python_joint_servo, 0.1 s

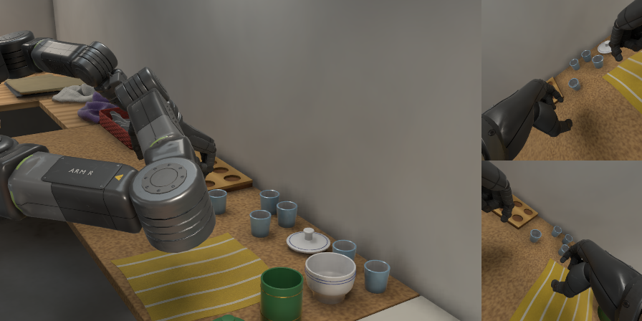R joints 107 76 -75 137 -108 86 -106, 424 -272 149, 2 11 -99, 98 -20 0, 27, tips 15 18 124, 15 76 125, 6 44 74, -10 40 66, -22 39 59. L joints 113 12 -87 103 69 -77 76, 474 -103 150, -4 -9 -100, -93 37 1, 26, tips 15 -18 124, 15 -75 125, 6 -43 75, -10 -40 66, -22 -39 59. Torso joints 165. Base. Camera -304 -1100 602, 68 64 -35, 69 -73 0
right.servo_j([1.869, 1.328, -1.316, 2.387, -1.880, 1.507, -1.856])
right.gripper.move(0.027)
right.move_thumb(0.015, 0.018, 0.124)
right.move_index(0.015, 0.076, 0.125)
right.move_middle(0.006, 0.044, 0.074)
right.move_ring(-0.010, 0.040, 0.066)
right.move_little(-0.022, 0.039, 0.059)
left.servo_j([1.974, 0.207, -1.510, 1.804, 1.212, -1.337, 1.322])
left.gripper.move(0.026)
left.move_thumb(0.015, -0.018, 0.124)
left.move_index(0.015, -0.075, 0.125)
left.move_middle(0.006, -0.043, 0.075)
left.move_ring(-0.010, -0.040, 0.066)
left.move_little(-0.022, -0.039, 0.059)
torso.move(0.165)
base.move(0.000, 0.000, 0.000)

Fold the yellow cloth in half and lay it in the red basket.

right.servo_j([1.854, 1.529, -1.295, 2.415, -1.825, 1.430, -2.009])
right.move_thumb(0.015, 0.017, 0.124)
right.move_ring(-0.010, 0.040, 0.065)
right.move_little(-0.021, 0.040, 0.059)
left.servo_j([1.987, 0.076, -1.521, 1.766, 1.188, -1.358, 1.417])
left.move_little(-0.021, -0.039, 0.059)
